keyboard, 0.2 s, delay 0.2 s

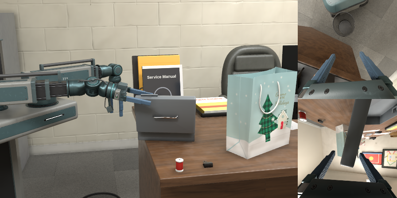R -4 349 1360, 97 21 -8, 11 -12 99, 80. L -187 537 1798, 0 100 0, -65 0 76, 80. Camera 556, 0 25 97, 100 1 0

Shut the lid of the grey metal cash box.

R> d1 r2 w9 k1
